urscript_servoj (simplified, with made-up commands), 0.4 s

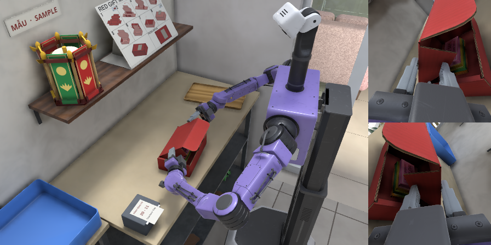R joints 24 57 126 111 -37 -22 -138, 488 -71 923, 41 89 -19, 59 -10 80, 42. L joints 48 70 100 105 8 -37 -165, 495 156 923, 37 -91 -19, -59 -8 -80, 42. Torso joints 776. Base. Camera 76 1105 1947, 28 -72 -63, -94 -34 -3
right: servoj([0.4269, 0.9904, 2.2053, 1.9328, -0.6421, -0.3872, -2.4016])
right: rq_move(141)
left: servoj([0.8460, 1.2264, 1.7372, 1.8264, 0.1447, -0.6448, -2.8849])
left: rq_move(140)
set_torso([0.776])
set_base([0.000, 0.000, 0.0000])

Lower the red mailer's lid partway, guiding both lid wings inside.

right: servoj([0.7918, 1.0786, 1.9396, 1.9310, -0.6686, -0.4466, -1.9001])
right: rq_move(142)
left: servoj([1.1435, 1.2397, 1.5571, 1.8004, -0.0560, -0.7251, -2.2840])
left: rq_move(141)
set_base([0.000, 0.000, -0.0005])
